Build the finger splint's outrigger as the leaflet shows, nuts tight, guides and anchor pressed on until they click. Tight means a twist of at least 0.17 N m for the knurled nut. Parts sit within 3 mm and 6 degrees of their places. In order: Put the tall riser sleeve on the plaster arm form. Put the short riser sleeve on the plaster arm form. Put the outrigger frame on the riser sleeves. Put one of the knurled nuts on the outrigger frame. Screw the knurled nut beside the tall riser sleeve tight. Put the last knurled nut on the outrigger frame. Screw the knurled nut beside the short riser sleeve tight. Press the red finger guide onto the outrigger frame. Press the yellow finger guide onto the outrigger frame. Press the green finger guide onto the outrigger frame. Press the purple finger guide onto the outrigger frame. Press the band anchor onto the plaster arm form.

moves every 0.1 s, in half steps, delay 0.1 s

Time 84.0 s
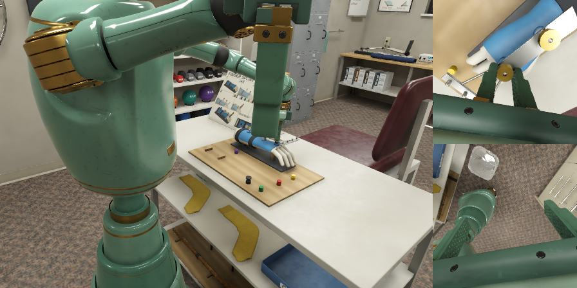C525 R514523321501600500481500402110e510501385 L570624531500600500529500596023e507547561

L498498500500450500500
L500498500500406498500
L500500500500384498500
L500500500500382500500
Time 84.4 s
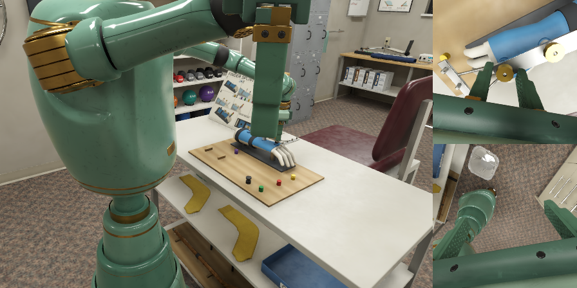C525 R514523321501600500481500402110e510501385 L569624531500600500492500600035e507547561

L500498500500382500500
L500498500500382498500e504490500
L498498500500382498500
L498498500500380500500
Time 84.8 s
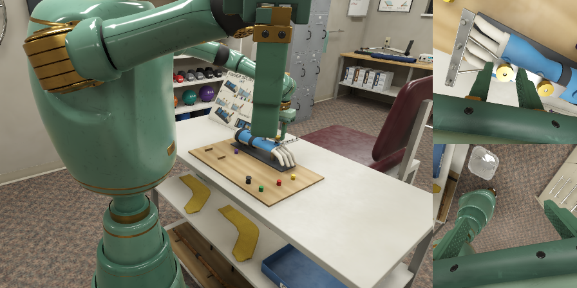C525 R514523321501600500481500402110e510501385 L569624531500600500418500557035e507546561

L498500502500380500500
L500500500500382498500
L500500500500382498500
L500498500498382500500
